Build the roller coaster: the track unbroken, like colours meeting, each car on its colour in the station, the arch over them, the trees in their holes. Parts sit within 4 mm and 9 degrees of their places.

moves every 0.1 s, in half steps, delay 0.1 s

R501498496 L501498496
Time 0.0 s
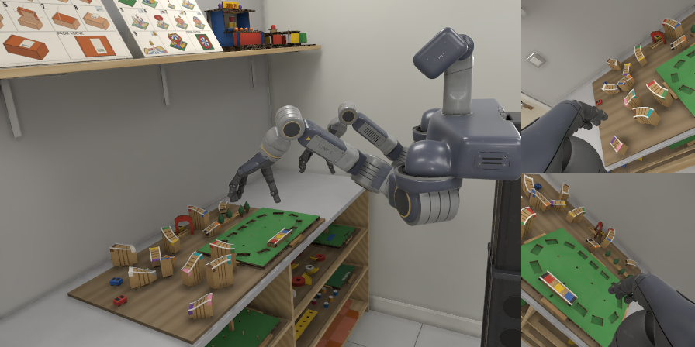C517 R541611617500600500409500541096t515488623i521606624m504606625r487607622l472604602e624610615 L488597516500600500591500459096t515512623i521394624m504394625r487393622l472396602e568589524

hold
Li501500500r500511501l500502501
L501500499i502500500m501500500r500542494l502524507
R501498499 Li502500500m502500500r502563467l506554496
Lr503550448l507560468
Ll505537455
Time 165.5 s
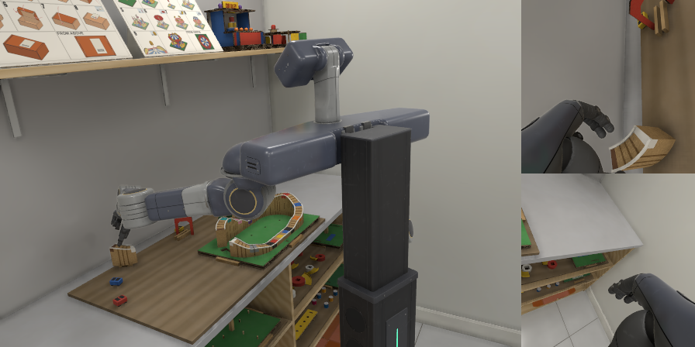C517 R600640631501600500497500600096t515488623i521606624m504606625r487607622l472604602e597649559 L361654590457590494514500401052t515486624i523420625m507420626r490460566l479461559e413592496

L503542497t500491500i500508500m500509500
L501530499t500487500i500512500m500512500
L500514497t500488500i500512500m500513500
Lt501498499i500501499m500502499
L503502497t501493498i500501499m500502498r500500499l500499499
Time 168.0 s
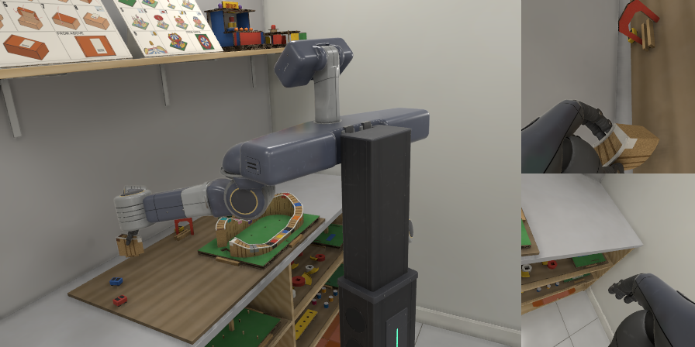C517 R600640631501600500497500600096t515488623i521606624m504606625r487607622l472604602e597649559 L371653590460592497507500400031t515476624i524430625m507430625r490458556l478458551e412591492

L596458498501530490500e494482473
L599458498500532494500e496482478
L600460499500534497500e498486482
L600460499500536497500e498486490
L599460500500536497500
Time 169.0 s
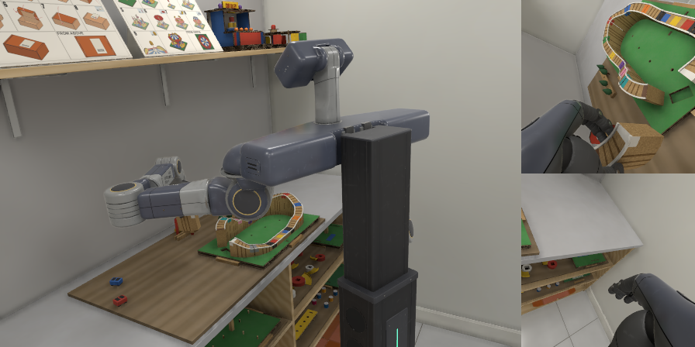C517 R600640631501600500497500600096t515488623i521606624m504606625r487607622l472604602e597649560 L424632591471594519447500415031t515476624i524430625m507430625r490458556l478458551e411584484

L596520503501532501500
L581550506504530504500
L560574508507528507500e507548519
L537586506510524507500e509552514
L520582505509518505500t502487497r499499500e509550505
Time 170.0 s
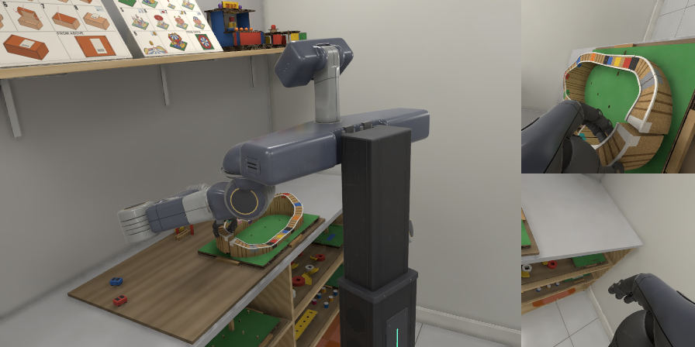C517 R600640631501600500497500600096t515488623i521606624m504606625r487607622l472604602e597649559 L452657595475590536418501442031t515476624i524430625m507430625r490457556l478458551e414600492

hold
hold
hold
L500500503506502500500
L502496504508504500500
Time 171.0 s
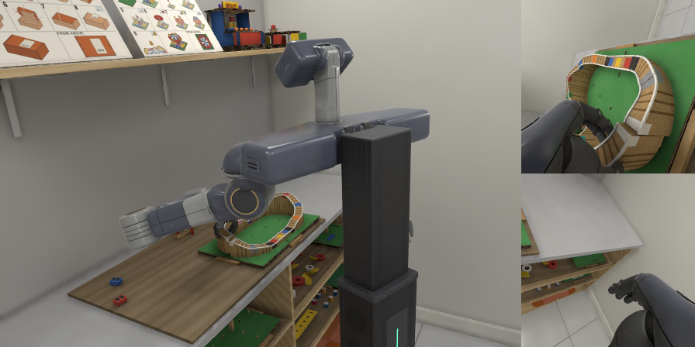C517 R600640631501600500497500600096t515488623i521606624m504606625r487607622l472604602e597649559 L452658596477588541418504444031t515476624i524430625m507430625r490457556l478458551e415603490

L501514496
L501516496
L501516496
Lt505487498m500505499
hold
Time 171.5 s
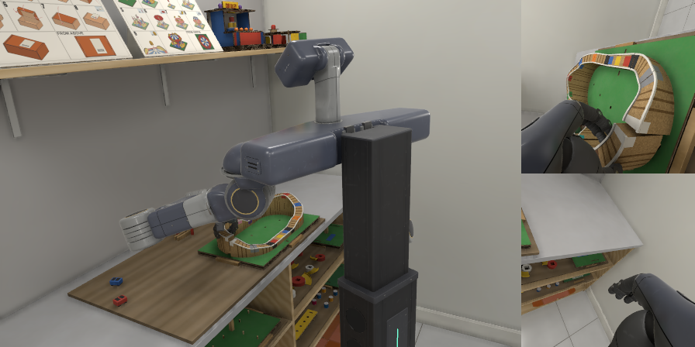C517 R601640631500600500497500600096t515488623i521606624m504606625r487607622l472604602e597649559 L452659596476588541418505443031t513476624i523430625m506430625r490457556l478458551e415604490

L504512493497502500500
hold
hold
L504496493
L502484491e496484502
L498486493
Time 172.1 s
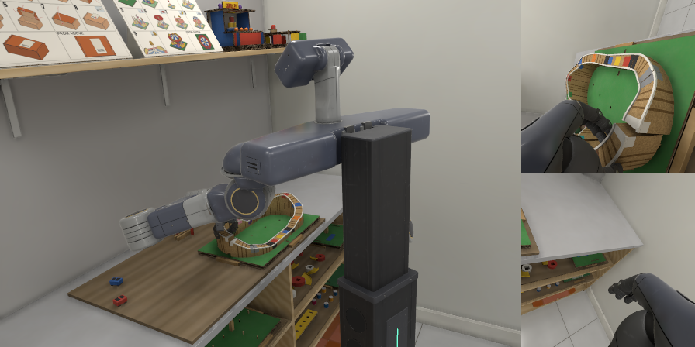C517 R600640631500600500497500600096t515488623i521606624m504606625r487607622l472604602e597649559 L452658596476588541417504444031t514476624i524430625m506430625r490457556l478458551e415604490

L495492493
L497496495
hold
hold
hold
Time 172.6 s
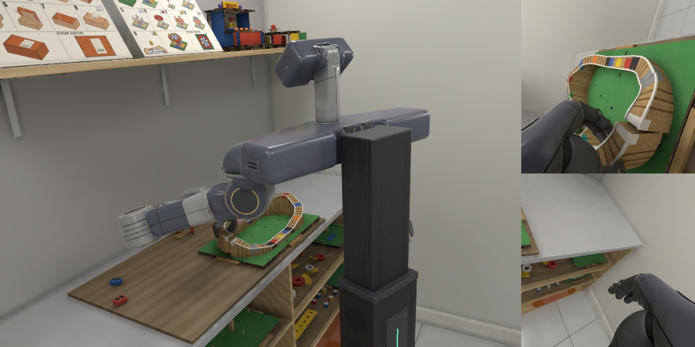C517 R601640631501600500497500600096t515488623i521606624m504606625r487607622l472604602e597649559 L452657595477588541417504444031t517476624i524429626m507430625r490457556l478458551e414602490

L504500498503504508500t500487497i498508498
L507500501505508515500
L507500501503506511500
L503504500
L500506497
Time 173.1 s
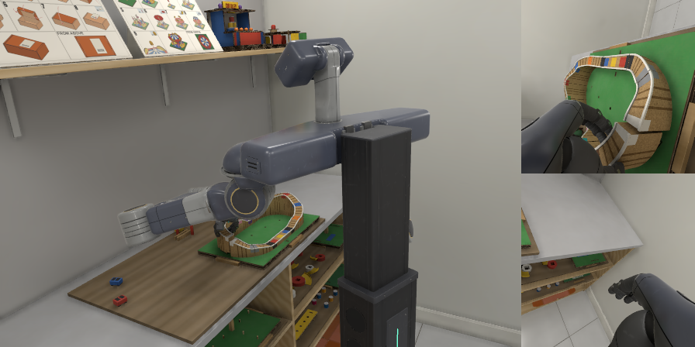C517 R601640631500600500497500600096t515488623i521606624m504606625r487607622l472604602e597649559 L452657596472586543415499447031t516476624i523430625m507430625r490457556l478458551e414601491

L500508497
L500510497
L500510497
L500508497
L501506499
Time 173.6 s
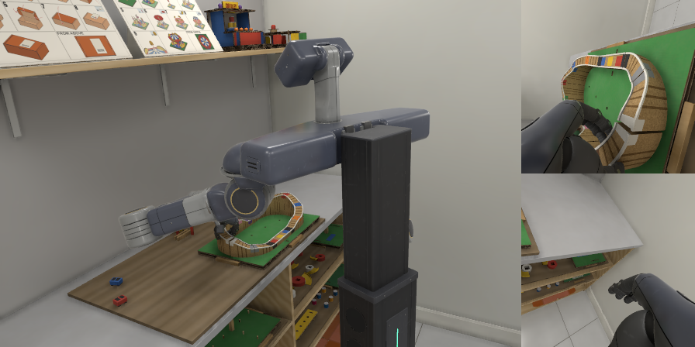C517 R600640631500600500497500600096t515488623i521606624m504606625r487607622l472604602e597649559 L452660596472586543415499447031t516476624i523430625m507430625r490457556l478458551e415603491

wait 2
Lt500487497i500507499
hold
Lt500490498i500505499m500504499
Lt500497500i499502500m500501500
Lt500501500i499499500m500499500
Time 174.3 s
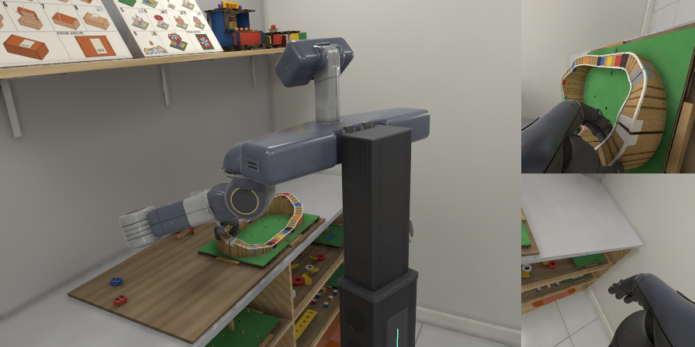C517 R600640631500600500497500600096t515488623i521606624m504606625r487607622l472604602e597649559 L452660596472586544415499447032t515476624i523429626m507430625r490457556l478458551e415603491

Lt500502500i500498500m500498500
Lt500503500i500497500m500497500
Li500497500m500497500
Lt500502500m500497500
Lr500500503l500501501
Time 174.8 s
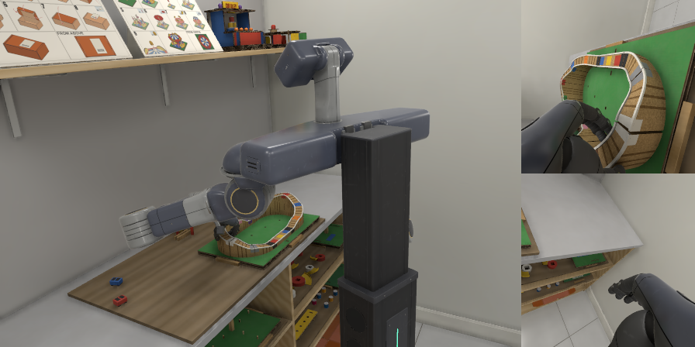C517 R600640631501600500497500600096t515488623i521606624m504606625r487607622l472604602e597649559 L452660596472586543415499447040t515480625i523425626m507426625r490457556l478458551e415603491

L500496497t500503500i501498500m500497500r500502506l501502505
L500484497t500504500i501497500m500497500r500501504l500501504
L498470496500498500500t500501500i501500500m499500500r500502505l501501506
L490454493500496500500t500499500m500501500e490468493
L474444487499492499500r500502503l501501504
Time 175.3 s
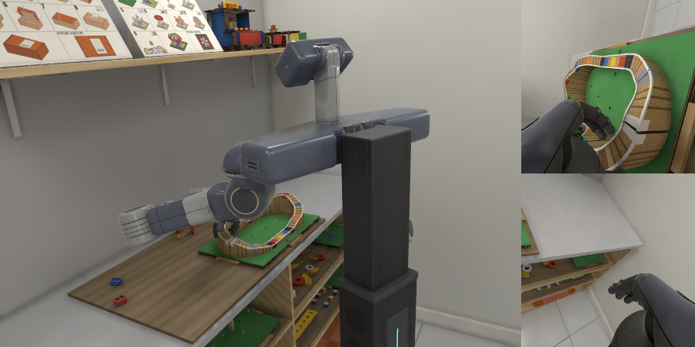C517 R600640631501600500497500600096t515488623i521606624m504606625r487607622l472604602e597649559 L451654595471586543416499446044t515483625i524424626m506424626r490459563l479461558e414599490

L445454475494486495500r500500502
L414474464493480493500r500500502
L400494459491476492500e496492448
L399506457490474491500e497492452
L400512456490474491500
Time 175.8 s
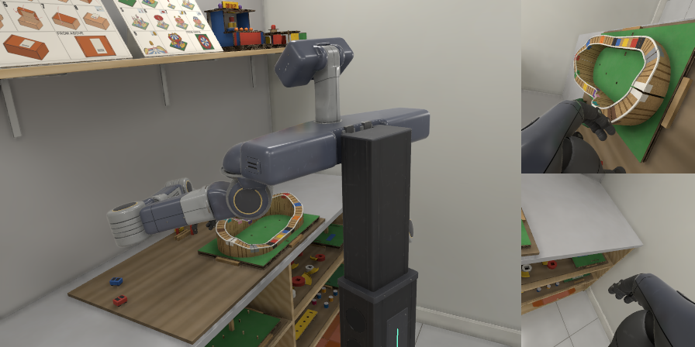C517 R600640631500600500497500600096t515488623i521606624m504606625r487607622l472604602e597649559 L432649587470590533426500433043t515482625i524425626m507424625r490460566l479461560e412596481

L401514457490472491500
L400514459491470489500e503502470
L400514459491470489500
L400516459494470489500
L401516457494470489500e504508487
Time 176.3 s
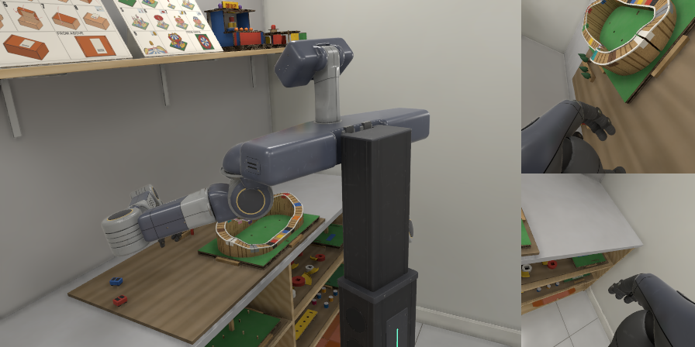C517 R600640631500600500497500600096t515488623i521606624m504606625r487607622l472604602e597649559 L404653575473595516447500415043t515482625i524425626m507424625r490460566l479461560e412597471

L400514456494472489500e501502496
L399514457495472488500e500504503
L403518458495474488500e501508511
L404520460495478490500e501508520
L419522465498482493500e500510524
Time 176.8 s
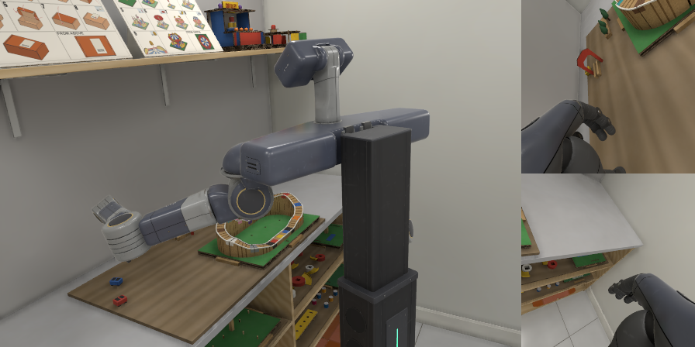C517 R600640631501600500497500600096t515488623i521606624m504606625r487607622l472604602e597649559 L376658564482598505471500404043t515482625i524425626m507424625r490460566l479461560e413599470

L438524471500486494500e500510524
L456524480
L475522489500496500500
L491512495499498501500
L500502497
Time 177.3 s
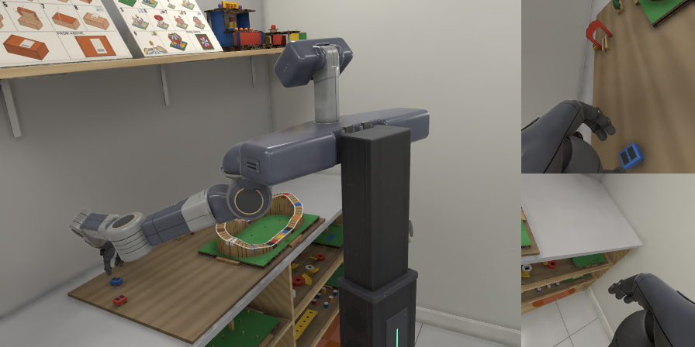C517 R600640631501600500497500600096t515488623i521606624m504606625r487607622l472604602e597649559 L363665558486599503480500402043t515482625i524425626m507424625r490460566l479461560e413602475

hold
hold
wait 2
L503498500
hold
hold
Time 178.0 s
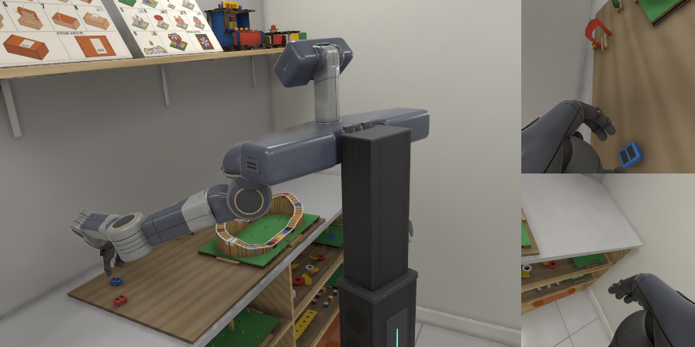C517 R600640631501600500497500600096t515488623i521606624m504606625r487607622l472604602e597649559 L363665558485599503479500402043t515482625i524425626m507424625r490460566l479461560e413602475

hold
L501510499
L501526499
L501540499
L501544499t500496500i500505500m500505500
L501536499t500488500i500513500m500512500
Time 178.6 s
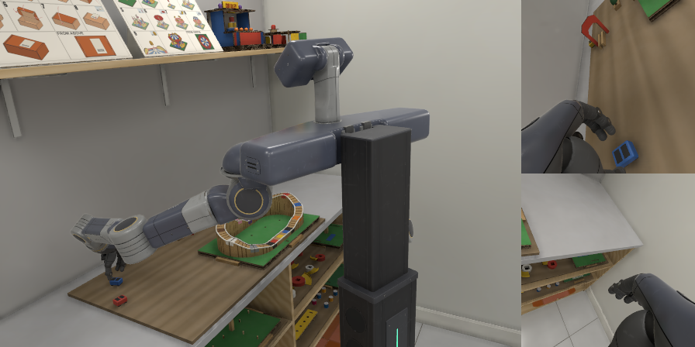C517 R600640631501600500497500600096t515488623i521606624m504606625r487607622l472604602e597649559 L363670558485599503479500402043t515482625i524425626m507424625r490460566l479461560e414605477

L501522499t500488500i500513500m500513500
L501510499t500489500i500507500m500506500
Lt500499499
Lt501493498i499504499m500503499r500500499l500500499
Lt502488496i499507497m499506497r500500497l500500497
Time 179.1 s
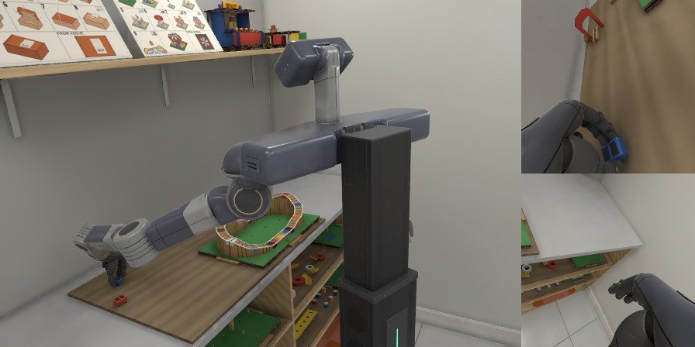C517 R600640631501600500497500600096t515488623i521606624m504606625r487607622l472604602e597649559 L363676558485599503479500402023t515473625i524435626m507435626r490460566l479461560e415608479

L501500499t502485496i499508497m499507497l501500497
Lr500500497
Lr500500497l501499497
hold
L501492499r500500497l500500498
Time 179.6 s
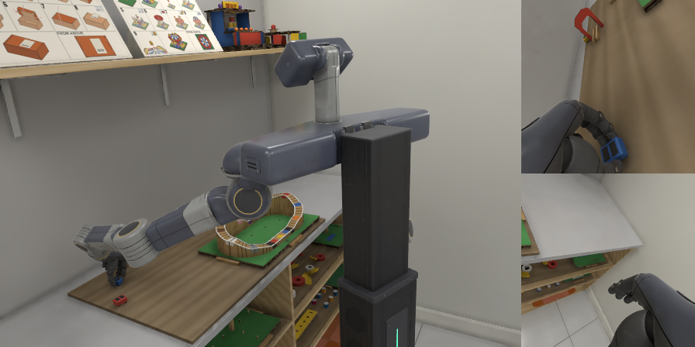C517 R600640631501600500497500600096t515488623i521606624m504606625r487607622l472604602e597649559 L363676558485599503479500402021t515472624i524437625m506436625r490460561l479460555e415608479

L501484499r500499497l500500498
L501470499
L501462499e493480493
L503472497r500499498l500499498e493482496
hold
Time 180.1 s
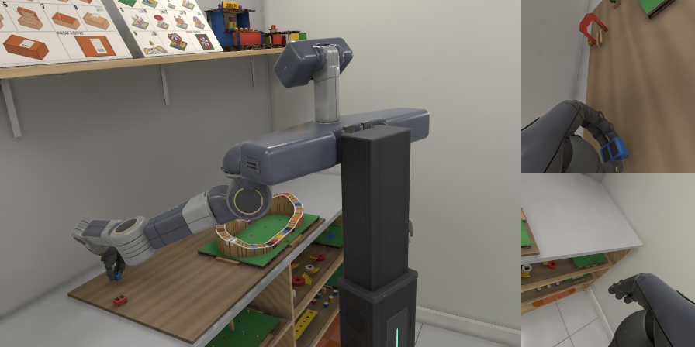C517 R600640631501600500497500600096t515488623i521606624m504606625r487607622l472604602e597649559 L363670558485599503479500402021t515472624i524437625m506436625r490459558l479460553e414605477

hold
Lr500499499l500499499
L503496500
L504480501500498500500
L507460501500496500500
L520442507500492500500
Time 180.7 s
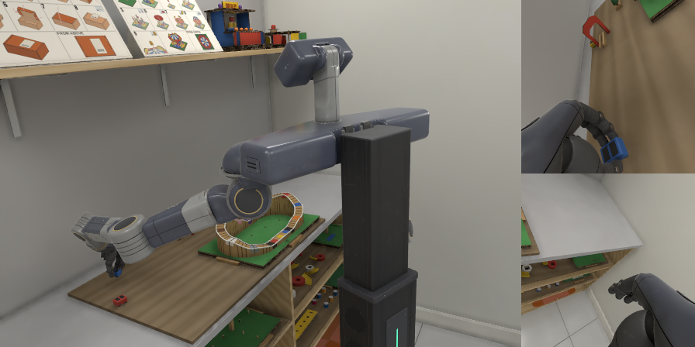C517 R600640631501600500497500600096t515488623i521606624m504606625r487607622l472604602e597649559 L364665558485599503481500402021t515472624i524437625m506436625r490458556l478458551e414602475

L538434515500488500500e493462469
L564440525500484500500e494456465
L584452535500482500500e496456472
L597470542501480499500e495458488
L603484544501478499500e493450505
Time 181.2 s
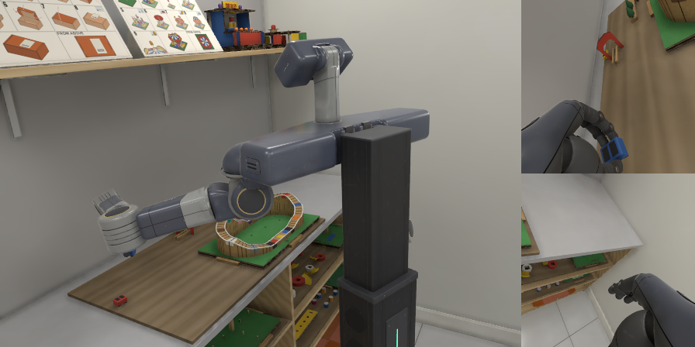C517 R600640631501600500497500600096t515488623i521606624m504606625r487607622l472604602e597649559 L379652565484599501494500400021t515472624i524437625m506436625r490458556l478458551e412593468

L603492544500476500500e493452523
L603494544501476499500e494456537
L603494544501474499500
L603494544500474497500
L602494546500472497500
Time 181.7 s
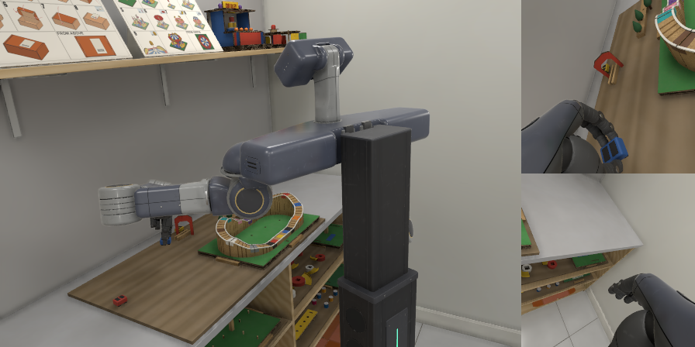C517 R600640631501600500497500600096t515488623i521606624m504606625r487607622l472604602e597649559 L407650577485599497516500401021t515472624i524437625m506436625r490458556l478458551e411581475

L600494544500472500500e505502585
L600494544500472500500e511502593
L600494544500472500500e518506602
L601494543500472500500e529506609
L601494543500472500500e540506608
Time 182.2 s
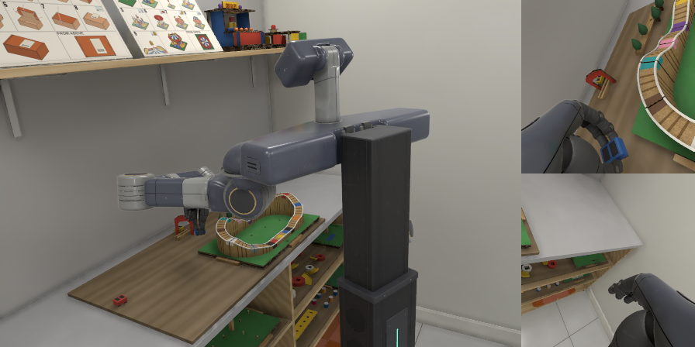C517 R600640631501600500497500600096t515488623i521606624m504606625r487607622l472604602e597649559 L435649589486599493541499409021t515472624i524437625m506436625r490458556l478458551e413581498

L601494543500472500500e553508612
L601496543500472500500e564512608
L600496541500472500500e572514600
Re499500499 L600494541501474499500e582510595
L600496541500476500500e593510588
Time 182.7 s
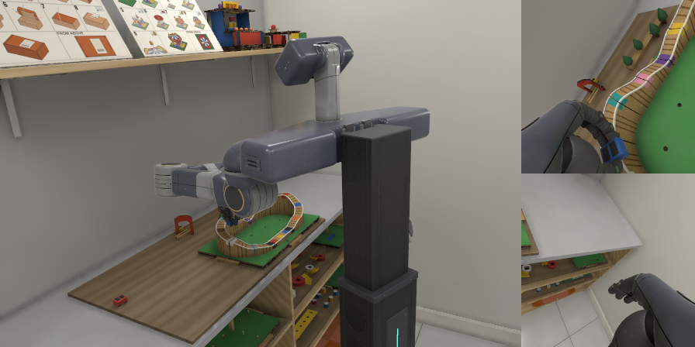C517 R601640632500600500497500600096t515488623i521606624m504606625r487607622l472604602e597649559 L463647602489599490564499423021t515472624i524437625m506436625r490458556l478458551e428584527

L601496543500476500500e602512581
L601494543503478500500e609508571
L600498541501480501500e614506559
L598508540500480500500e619508547
Re502502504 L594522539501480499500e627518536
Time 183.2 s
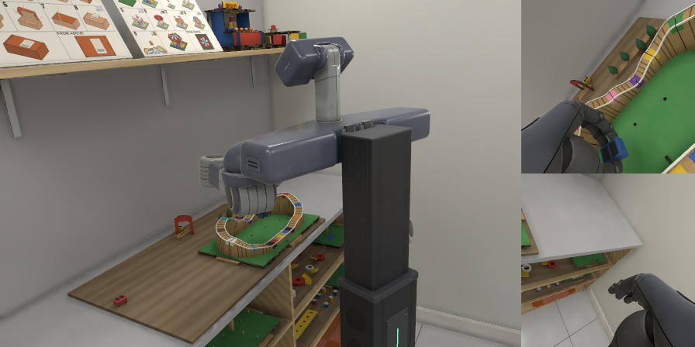C517 R601640631501600500497500600096t515488623i521606624m504606625r487607622l472604602e597649559 L491647614491599488579500438021t515472624i524437625m506436625r490458556l478458551e457586548

L580540534501484499500
L561558525501486501500
L536564514501490501500
L516556506
L504540501
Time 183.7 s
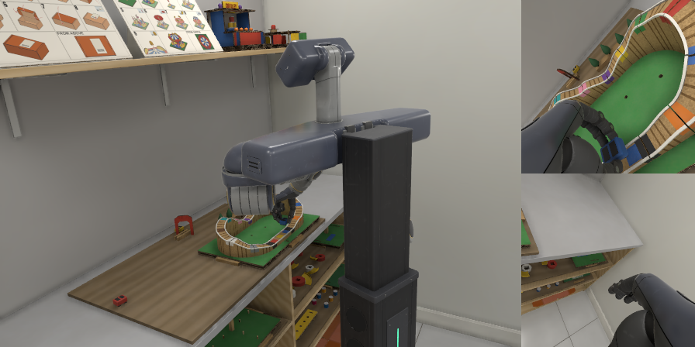C517 R601640632500600500497500600096t515488623i521606624m504606625r487607622l472604602e597649559 L508661621492599486586500450021t515472624i524437625m506436625r490458556l478458551e487594553

L500524497501500499500
L500510497
hold
hold
hold
hold
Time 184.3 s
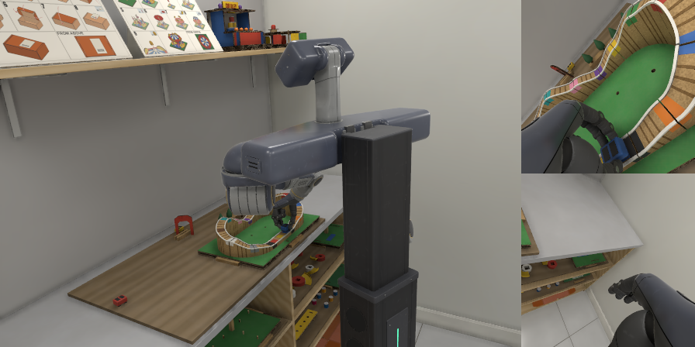C517 R601640632500600500497500600096t515488623i521606624m504606625r487607622l472604602e597649559 L509666622493599487586500450021t515472624i524437625m506436625r490458556l478458551e490597552

hold
L497498495
L497498495
hold
L498498496
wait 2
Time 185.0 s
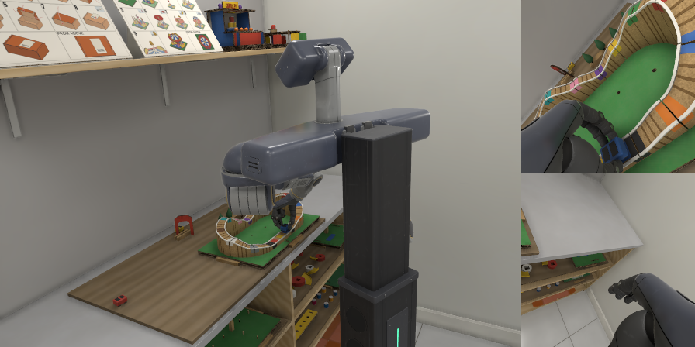C517 R601640632500600500497500600096t515488623i521606624m504606625r487607622l472604602e597649559 L508666621493599487586500450021t515472624i524437625m506436625r490458556l478458551e489597552

L500500497
hold
L500502497
L498504496
L498506496
L500506497
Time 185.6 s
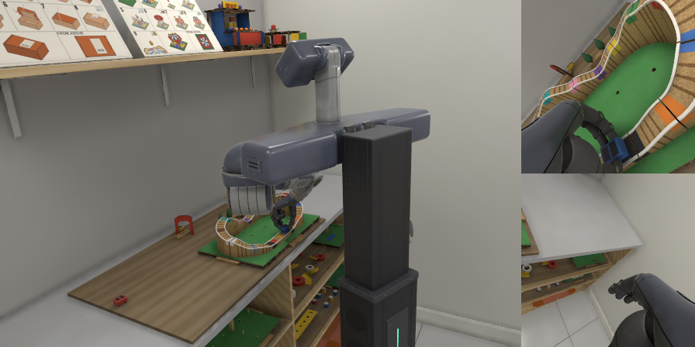C517 R601640632500600500497500600096t515488623i521606624m504606625r487607622l472604602e597649559 L508667621493599487586500449021t515472624i524437625m506436625r490458556l478458551e489598552

L500506497
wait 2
Lt501489497i498506498m500504498r500499500
Lt500496499i499502499m500501499r500499500
Lt500501500i500499500m500499500r500501500
Lt500502500i501498500m500498500r500501500
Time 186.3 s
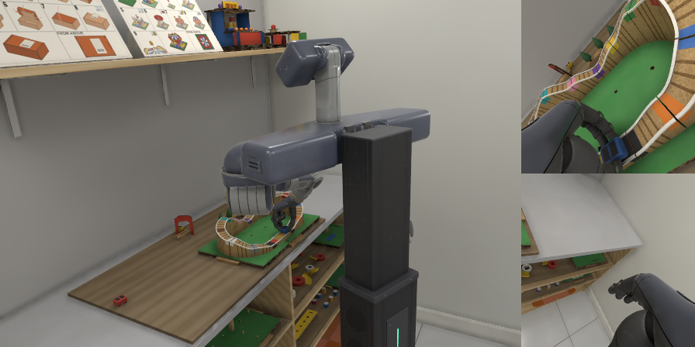C517 R601640632500600500497500600096t515488623i521606624m504606625r487607622l472604602e597649559 L508668622493599487586499449023t515473624i524436625m506435625r490457556l478458551e490598552

Lt500503500i501497500m500497500
Lt500503500i500497500m500497500
Lt500501500i500497500r500500501l500501501
Lr500501502l500501503
Lt501503500i500496500m500496500r500501506
L498484496r500501505l501501506
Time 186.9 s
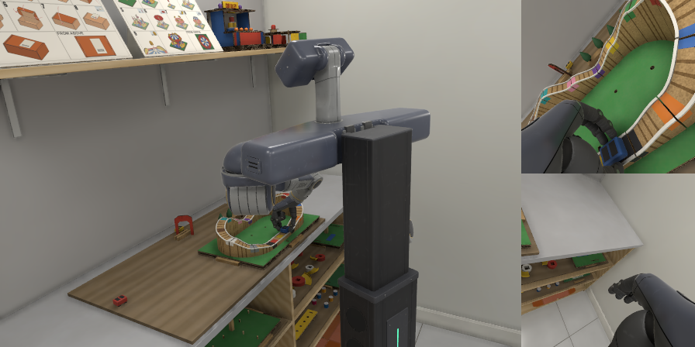C517 R601640632500600500497500600096t515488623i521606624m504606625r487607622l472604602e597649559 L508668622493599487586500450030t514476624i524431625m506431625r490458557l478459552e490598552

L498468496t500503500i499496500m500496500l501500504
L494448495t500504500i499496500m500496500r500500502l500500503
L488434489t500503500r500500502l500500502e469462507
L463426478i500498500e435456503
L439430466501502499500r500500502e401460494
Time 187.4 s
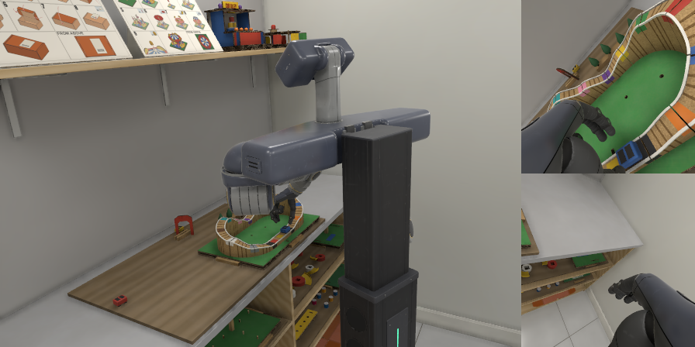C517 R601640632500600500497500600096t515488623i521606624m504606625r487607622l472604602e597649559 L507658621493599487586500449041t515481624i523425625m506425625r490459563l478460558e485593553

L418450456r500500502l500500501
L407472448501502499500
L404490446501504499500l501501501e387492458
L406500443501504499500e398498452
L408506441501502499500e403500443
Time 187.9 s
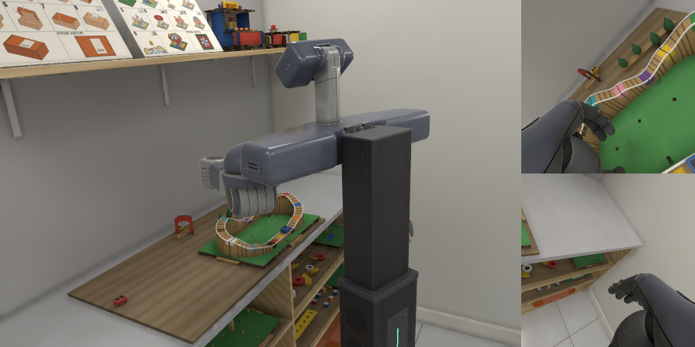C517 R600640632500600500496500600096t515488623i521606624m504606625r487607622l472604602e597649560 L485647610494599489585500447042t515482624i524425625m506425625r490459566l478460559e454586547

L408508441501502499500e410502435
Re503502503 L406506440503504500500e414498428
L406506440504504498500e419498419
L407508438e428496416
Re502500504 L407504438501502499500e436494410
